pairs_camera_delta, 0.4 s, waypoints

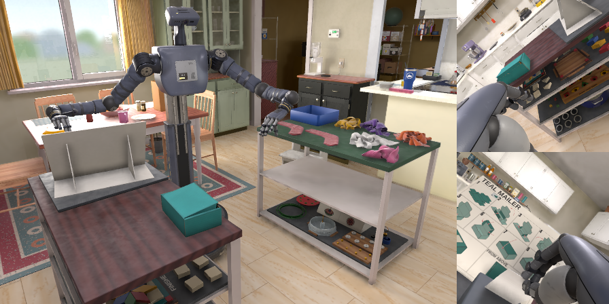R -793 -86 1634, 41 89 -22, 45 -40 -80, 0, tips 15 39 124, 23 50 125, 6 50 125, -10 42 57, -21 41 52. L 205 -92 1655, -17 97 17, 73 0 68, 96, tips 15 11 123, 21 -104 125, 4 -104 126, -12 -105 122, -27 -100 105. Base. Camera 1468, -2 -94 -34

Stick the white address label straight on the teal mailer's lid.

R: position x=+2 y=-30 z=-14 rotation rx=-0.2 ry=+0.1 rz=-0.1 thumb thumb_x=+1 thumb_y=+10 thumb_z=-3 index index_x=-1 index_y=-5 index_z=-2 middle middle_x=+0 middle_y=-5 middle_z=-3 ring ring_x=-1 ring_y=+1 ring_z=-1 little little_x=+1 little_y=+0 little_z=+0 | L: position x=+0 y=+0 z=+0 thumb thumb_x=+0 thumb_y=-1 thumb_z=+0 index index_x=+0 index_y=+0 index_z=+0 middle middle_x=+0 middle_y=+0 middle_z=+0 ring ring_x=+0 ring_y=+0 ring_z=+0 little little_x=-1 little_y=-3 little_z=-2 | base forward=+0 left=+0 turn_left=+0.0
